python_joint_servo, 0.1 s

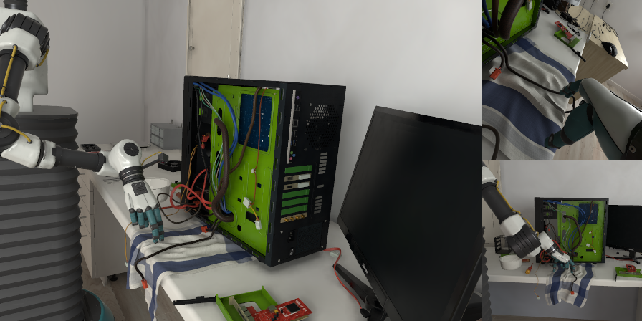R joints -25 39 104 -4 -78 111, 276 -514 778, 14 -1 -99, 1 -100 1, 89, tips 15 -7 124, 23 96 127, 7 98 125, -10 40 66, -22 39 60. Torso joints 383. Camera -17 -1414 1188, 52 83 -21, 85 -52 6
arm.servo_j([-0.433, 0.677, 1.823, -0.070, -1.359, 1.937])
arm.gripper.move(0.089)
arm.move_thumb(0.015, -0.007, 0.124)
arm.move_index(0.023, 0.096, 0.127)
arm.move_middle(0.007, 0.098, 0.125)
arm.move_ring(-0.010, 0.040, 0.066)
arm.move_little(-0.022, 0.039, 0.060)
torso.move(0.383)

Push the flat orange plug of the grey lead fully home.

arm.servo_j([-0.370, 0.629, 1.787, -0.101, -1.417, 1.860])
arm.gripper.move(0.081)
arm.move_thumb(0.015, -0.001, 0.124)
arm.move_index(0.023, 0.095, 0.125)
arm.move_middle(0.007, 0.095, 0.125)
